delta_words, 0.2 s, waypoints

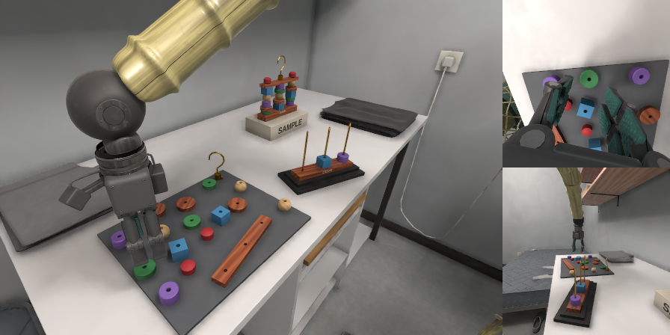R -171 341 326, 2 100 0, -43 1 90, 52. Camera 1204, 1 52 86, 100 -1 0

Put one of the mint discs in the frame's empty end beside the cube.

R left 13 down 18 near 4 tipleft 1
